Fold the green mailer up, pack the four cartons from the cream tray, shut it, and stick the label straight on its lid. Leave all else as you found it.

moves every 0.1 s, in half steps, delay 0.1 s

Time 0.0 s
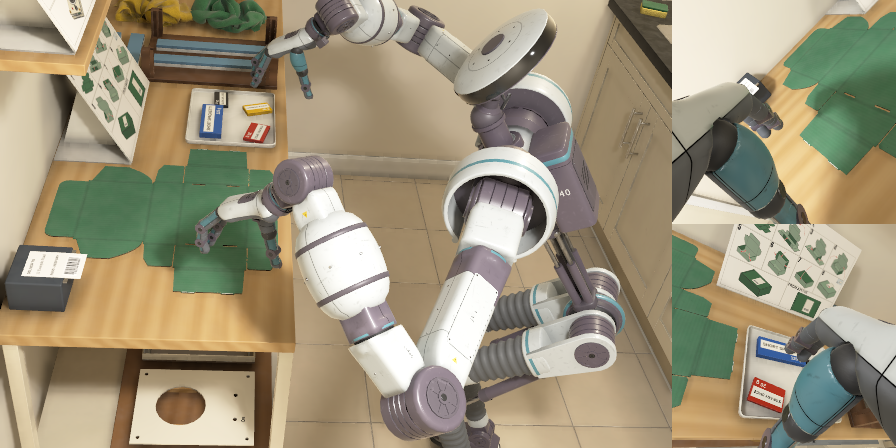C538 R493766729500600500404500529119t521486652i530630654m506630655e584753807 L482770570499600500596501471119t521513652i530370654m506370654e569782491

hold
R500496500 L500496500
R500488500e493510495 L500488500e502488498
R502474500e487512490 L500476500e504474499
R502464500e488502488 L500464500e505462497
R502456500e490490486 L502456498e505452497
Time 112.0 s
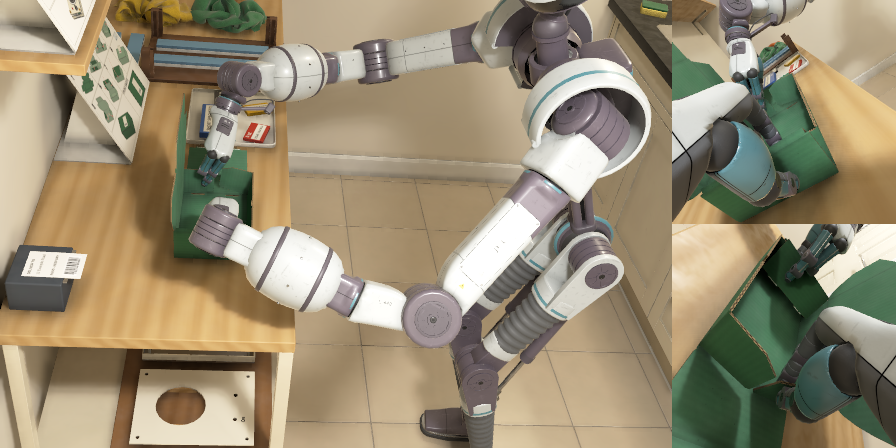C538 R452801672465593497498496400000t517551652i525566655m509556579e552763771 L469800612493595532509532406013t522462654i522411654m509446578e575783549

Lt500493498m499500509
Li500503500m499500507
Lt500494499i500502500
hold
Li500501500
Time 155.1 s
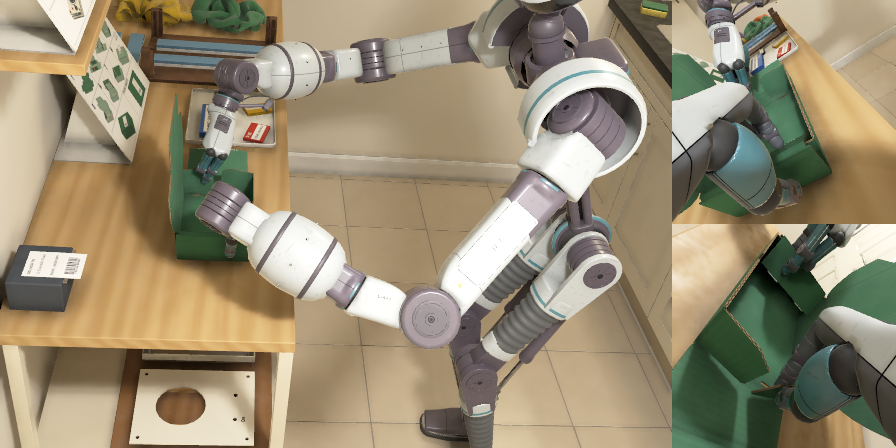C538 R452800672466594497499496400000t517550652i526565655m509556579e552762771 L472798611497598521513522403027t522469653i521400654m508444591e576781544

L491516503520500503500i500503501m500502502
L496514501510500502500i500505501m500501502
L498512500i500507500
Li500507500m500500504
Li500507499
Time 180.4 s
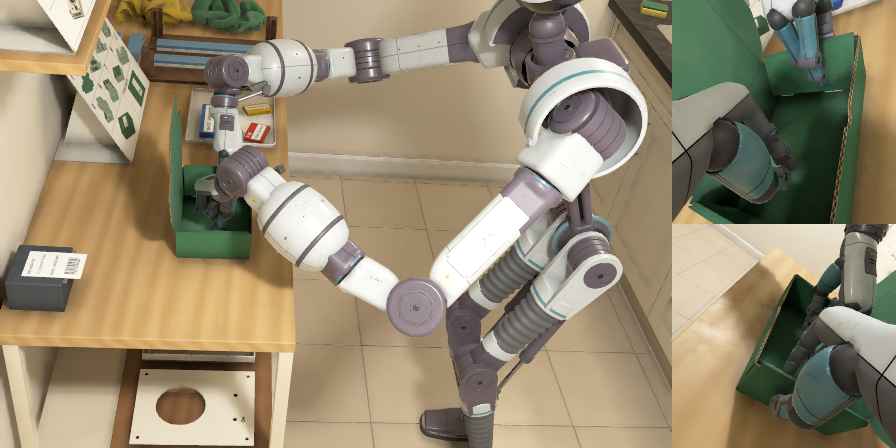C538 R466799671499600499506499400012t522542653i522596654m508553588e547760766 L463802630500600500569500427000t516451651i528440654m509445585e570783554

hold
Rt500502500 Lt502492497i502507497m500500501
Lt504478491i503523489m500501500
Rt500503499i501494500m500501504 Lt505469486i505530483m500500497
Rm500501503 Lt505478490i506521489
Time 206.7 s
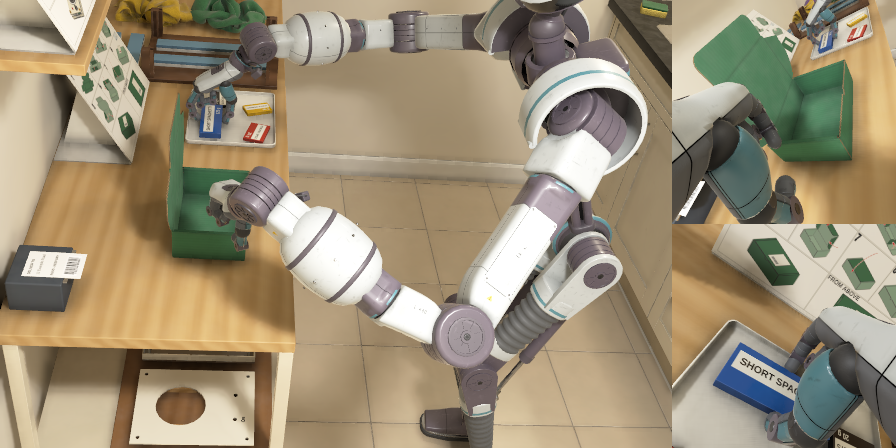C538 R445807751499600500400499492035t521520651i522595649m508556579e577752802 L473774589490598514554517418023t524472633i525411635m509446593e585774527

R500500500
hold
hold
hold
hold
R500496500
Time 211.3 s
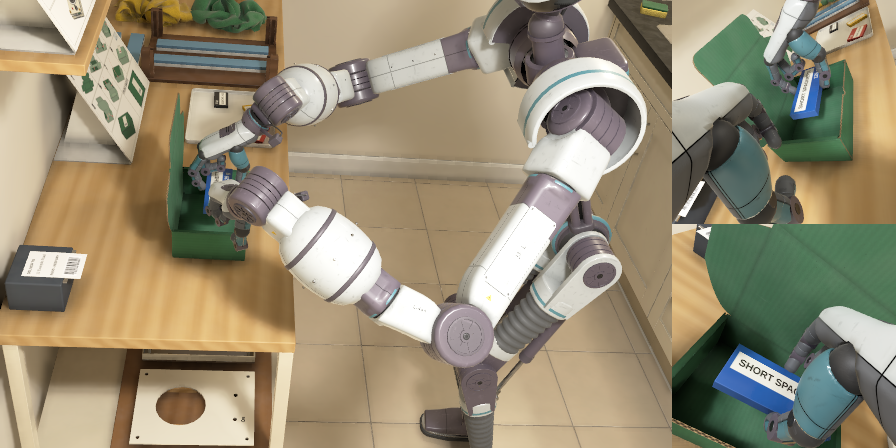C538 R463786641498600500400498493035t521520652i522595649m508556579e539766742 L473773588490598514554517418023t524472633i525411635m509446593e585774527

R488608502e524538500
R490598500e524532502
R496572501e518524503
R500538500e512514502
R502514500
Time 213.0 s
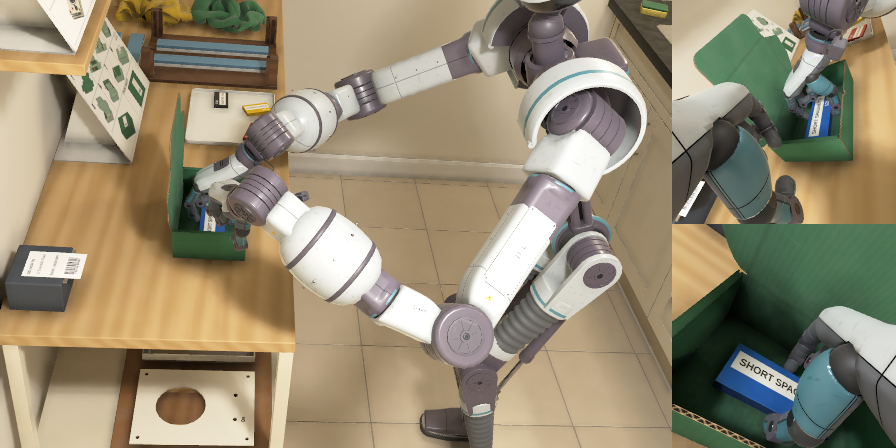C538 R461807641498600500400498494038t522518653i522597654m508556579e544773742 L473774589490598514554517418023t524472633i525411635m509446593e585774527

hold
R500500500
R500496500t499498500
R500488500
R500474500t499498500i500504501m500499504
R500460500t500497501i500506501m500500507
R501438504500498500500t500496500i500506500m500500507
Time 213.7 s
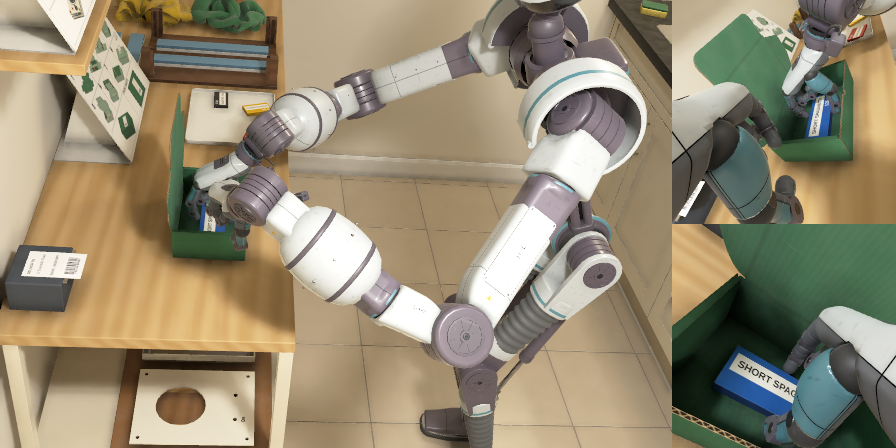C538 R461804641498600500400498494041t521516653i522599655m508555581e543772742 L473774589490598514554517418023t524472633i525411635m509446593e585774527

R506414513t500497500m500500508e479466515
R507408532500490500500t500498500i499502500m500500506e486458538
R509426554500476500500t500498500m500499505
R507454572500466498500i500501500
R506476578500462498500m500500502
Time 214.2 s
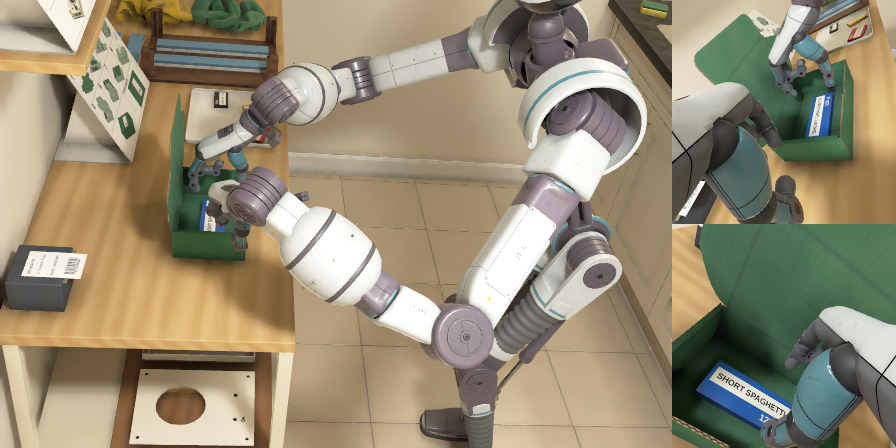C538 R462785648497600500401497483048t521511653i521605655m508554591e542763754 L473773588490598515554518418023t524472633i525411635m509446593e585774527

R502490575498460498500
R502496573498460500500
R502496573498460500500e535472583
R504494576500460500500
R502494575500460498500
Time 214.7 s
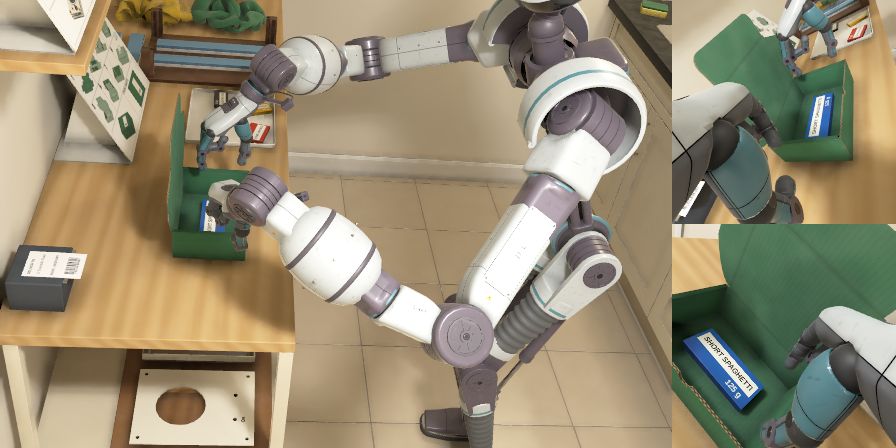C538 R463782667498600499413498451049t521511653i522605654m508555593e550757774 L473774589490598515554518418023t524472633i525411635m509446593e585774527

R502498575498460498500
R502498577498460498500
R503500582498462500500
R507502584500462500500
R508506588500460498500
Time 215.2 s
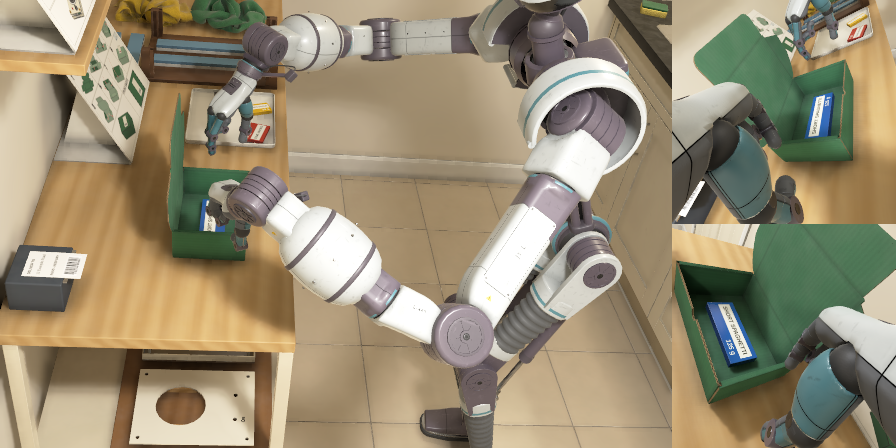C538 R464781686498600499434498425049t521511653i522605654m508555593e559751788 L473774589490598515554518418023t524472633i525411635m509446593e585774527

R509510595500460498500
R510518601500460498500
R511522605500462498500
R513520607500462498500
R515520610500462498500e524484526
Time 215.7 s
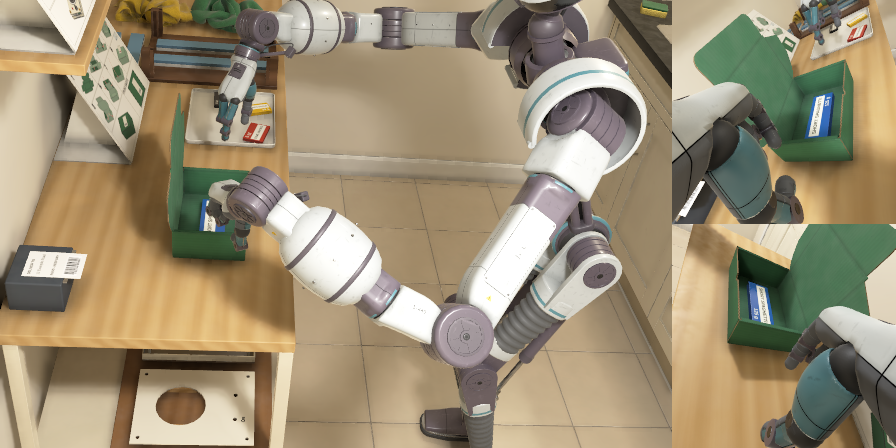C538 R467785710498600498464498407049t521511653i522605654m508555593e567747798 L473774589490598515554517418023t524472633i525411635m509446593e585774527

R513522609500460498500e519482521
R513522607500460498500
R513522607502460498500
R513522607502460498500
R515522610502462498500
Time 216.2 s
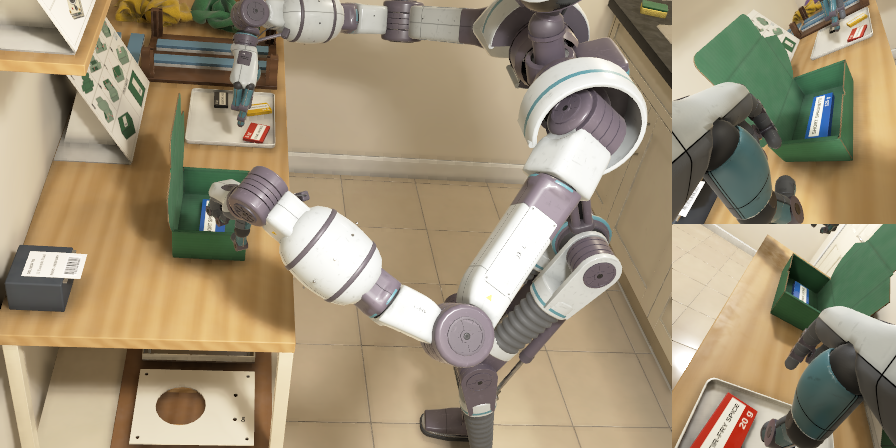C538 R470789738499600498498498400049t521511653i522605654m508555593e571744802 L473774589490598514554517418023t524472633i525411635m509446593e585774527

R515524608503462496500
R515522608503460496500
R513522607502460498500e484484497
R513522607504460499500
R512518587504470499500
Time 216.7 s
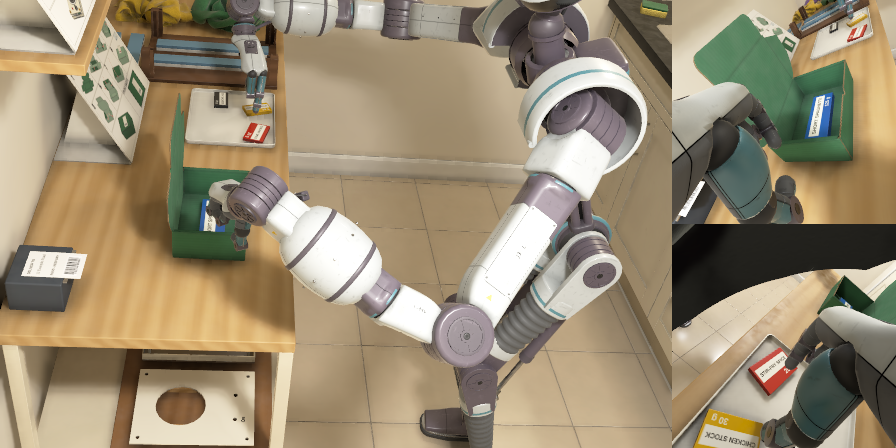C538 R473795765499600497532497405049t521511653i522605654m508555593e570741802 L473774589490598514554517418023t524472633i525411635m509446593e585774527

R507508544502484498500
R502504512
hold
hold
R498512500502500498500t500501499i500497497
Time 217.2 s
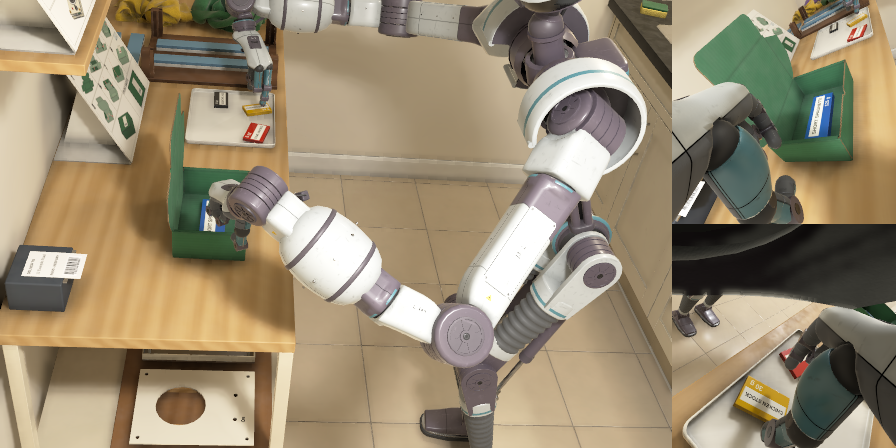C538 R475796773500600498541498409049t521511653i522605654m508555593e568741801 L473774589490598514554517418023t524472633i525411635m509446593e585774527

R498526500t501505494i501494492
R498534498t501506492i501495492
R498532498500498500500i501496492
R498530498t500502494i500497493
R500532498t500503496i499500500
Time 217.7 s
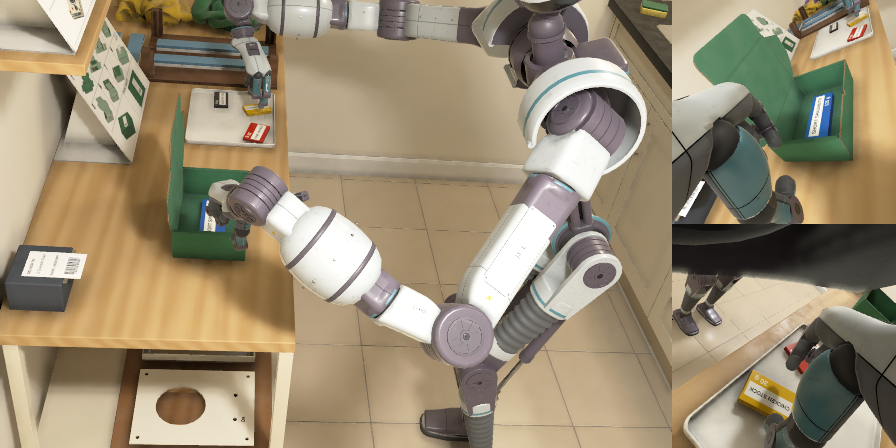C538 R474802773501600498542498409039t522517645i523597644m508555593e567744799 L473774589490598514554517418023t524472633i525411635m509446593e585774527

R500532500t500505497i500498501m500500499
R500532500t500501497i500499498m500499500
R500528500t500501500i500498499
R500524500t501503500i501496499m500500498
R500514500t501499499i500501499m500501500
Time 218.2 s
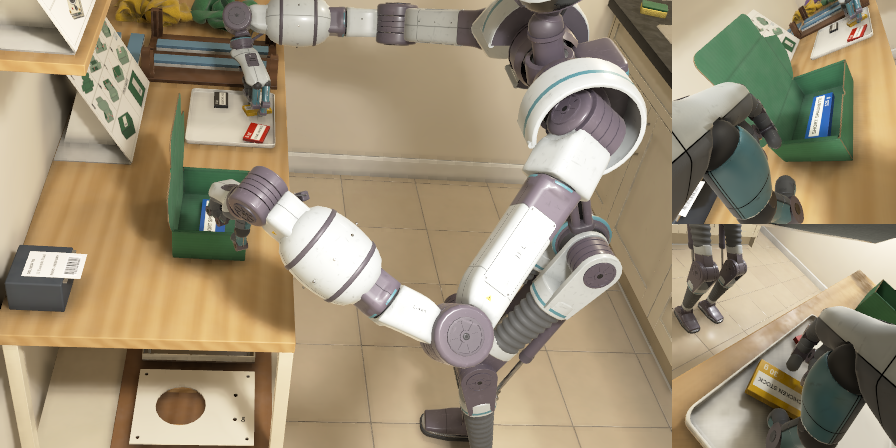C538 R474810773501600498542498409034t522521641i523595642m508554593e567746798 L473773589490598514554517418023t524472633i525411635m509446593e585774527

Rm500500501
Rt501499499
Rt501500499
hold
Rt502503494i501497494
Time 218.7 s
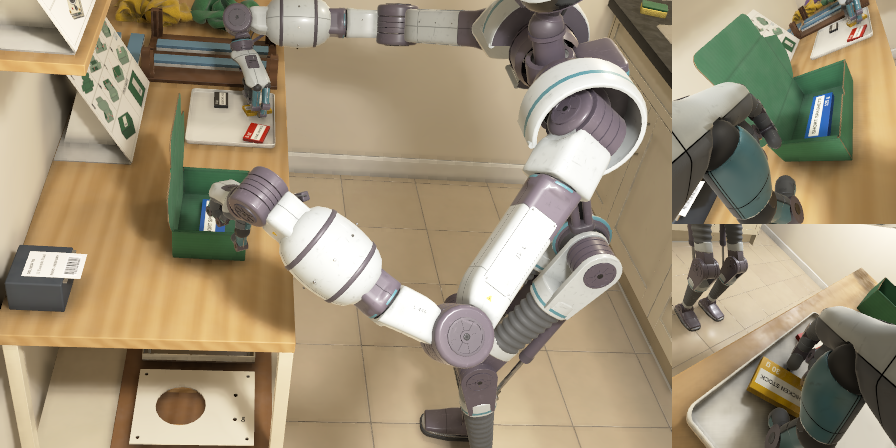C538 R474810773500600499542499409034t523521638i523595640m508554593e567746798 L473774589490598514554517418023t524472633i525411635m509446593e585774527

R500510498t501505495i501496495
Ri501495496
R500504500t500502500i500501500
Rt501504500i501495498m500500498
Rt501509498i502490497m500499496
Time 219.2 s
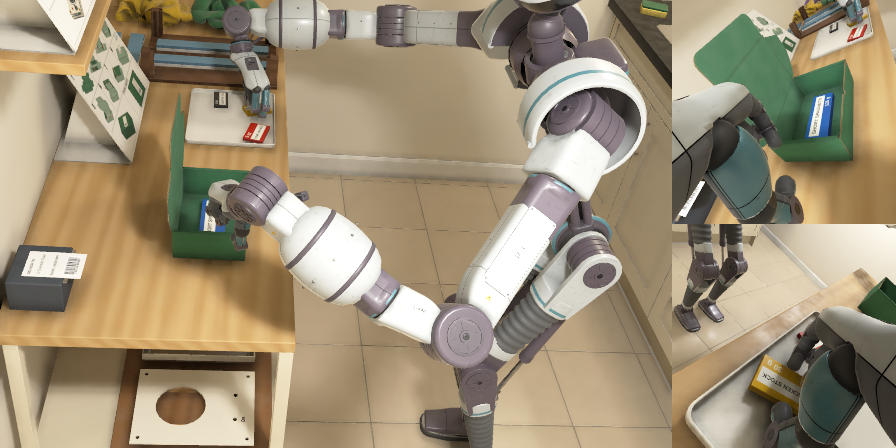C538 R474812773501600498542498409027t524525634i525591635m508554593e567747798 L473773589490598514554517418023t524472633i525411635m509446593e585774527

Rt501513496i502486495
Rt501508498i501493498m500500496
Rt500505499i500496500m500500496
Rt500502500i500498501m500500496
Ri500497500m500500496
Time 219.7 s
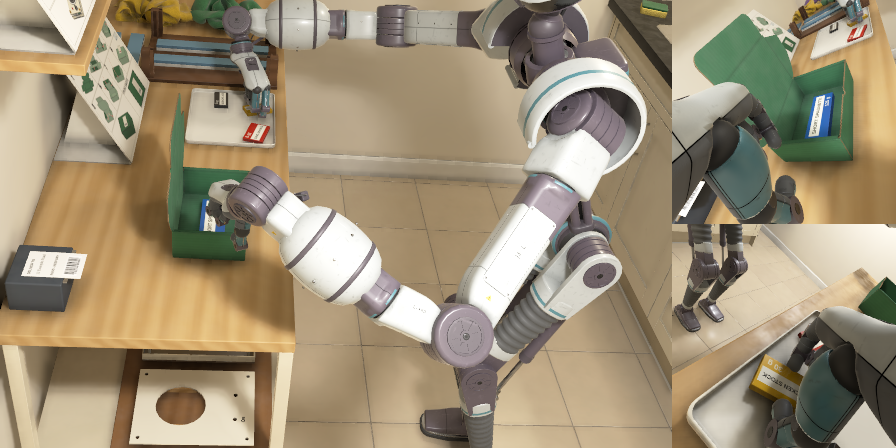C538 R474812773501600498542498409022t524528633i525588635m508554587e567747798 L473774589490598514554517418023t524472633i525411635m509446593e585774527

R500502500t500503499m500500496
Rm500500496
Rm500500496
hold
Rm500501498
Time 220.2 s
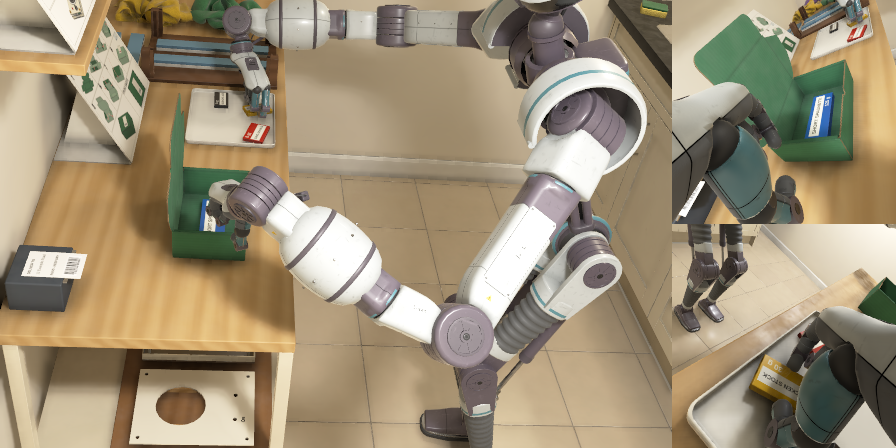C538 R474812773501600498542498409023t524528633i525588635m509554580e567747797 L473774589490598514554517418023t524472633i525411635m509446593e585774527

hold
Rm500502499
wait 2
R500500500t501504499i501495499
R500498500t501505499
R500494500i501495498
R500488500t500505499
R500478500
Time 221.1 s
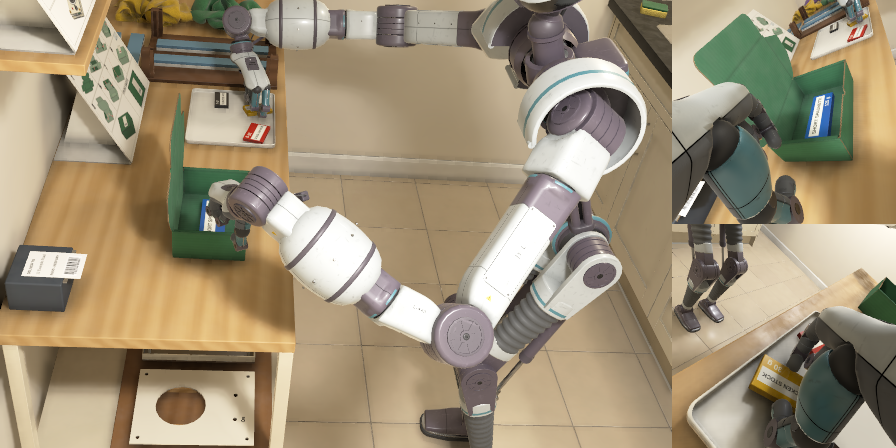C538 R474811772501600498542498409024t525528633i525588635m509556579e567747798 L473774589490598514554517418023t524472633i525411635m509446593e585774527

R500466500e500482510
R499438494500504500500e504472515
R497414483500508500500e505470517
R493418456500520500500e510480516
R493448428500530500500e514496512
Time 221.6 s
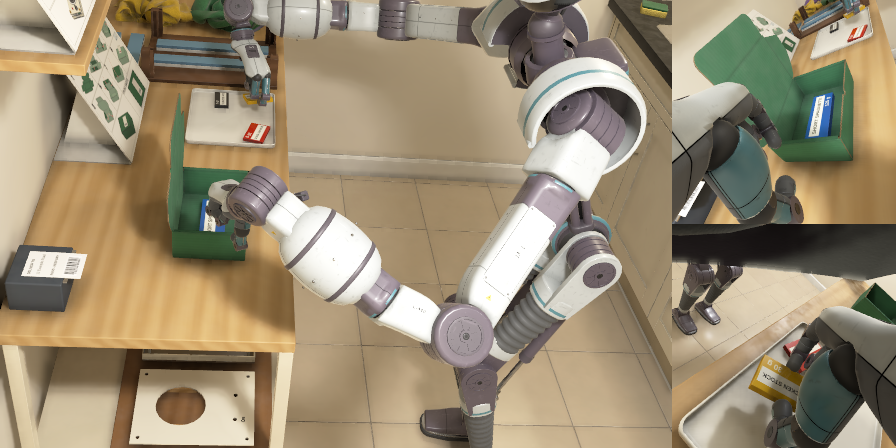C538 R474797770500600499539499408024t524528633i525588635m509556579e568741801 L473773589490598514554517418023t524472633i525411635m509446593e585774527

R490472411498538500500e517506509
R488484409498540500500e517508507
R488494409498542500500
R488492409498542502500
R488492409498540502500
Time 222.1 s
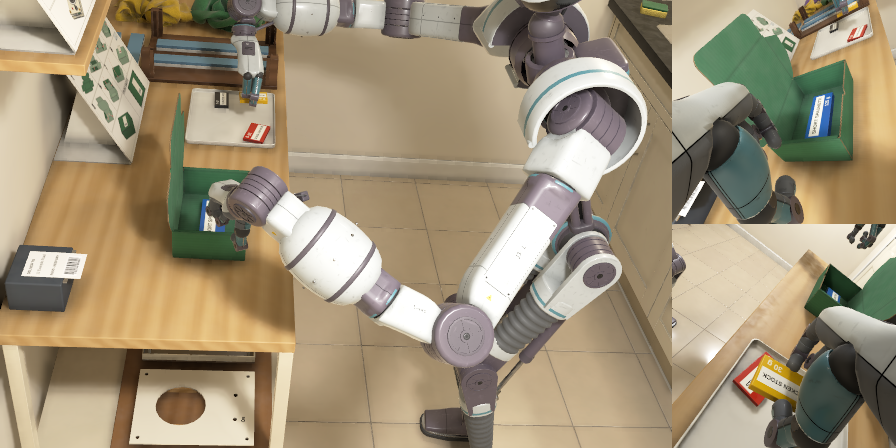C538 R471791749501600499506499400024t524528633i525588635m509556579e572743803 L473774589490598514554517418023t524472633i525411635m509446593e585774528

R489492407498540502500
R489492407498540502500
R489492407498540502500e498506498
R488492409498540502500
R488492409498540502500
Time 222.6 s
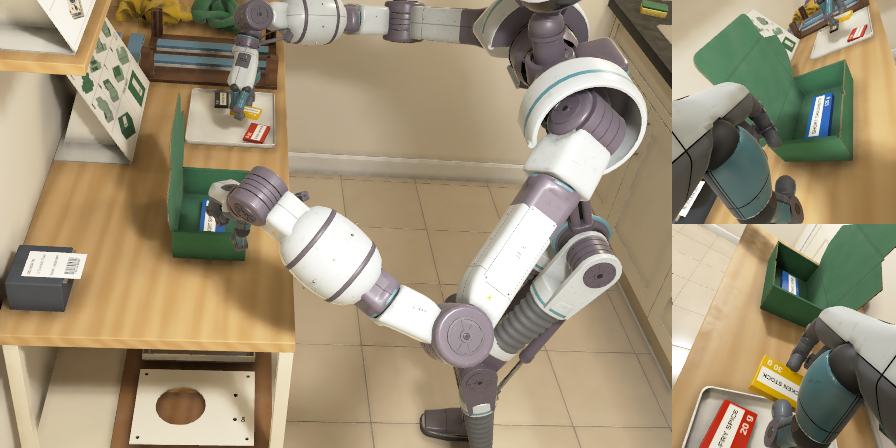C538 R469789726500600499472499404024t524528633i525588635m509556579e571745802 L473774589490598514554517418023t524472633i525411635m509446593e585774527

R489492407498540502500
R489492407498540502500
R489492405500542502500
R487494405500542502500
R490494401500540502500
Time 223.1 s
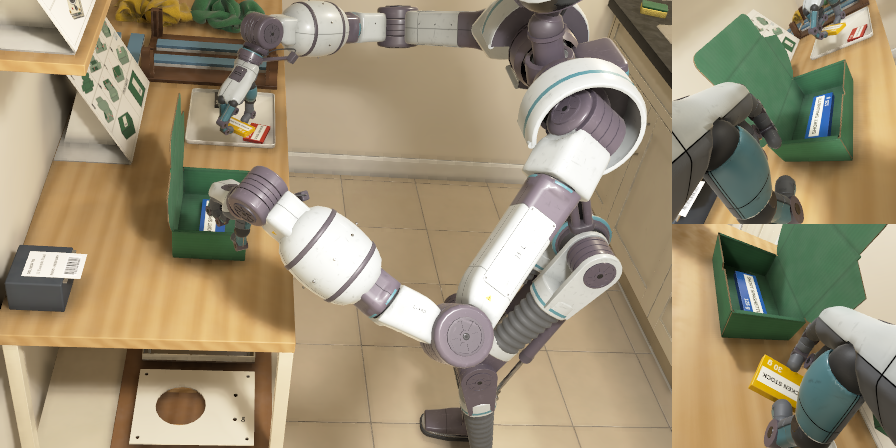C538 R466786703500600499440499420024t524528633i525588635m509556579e565749795 L473774589490598514554517418023t524472633i525411635m509446593e585774527

R492498399500540502500
R493502394500540502500e455528440
R494506388500540502500
R497508384500538502500
R499510382500538502500
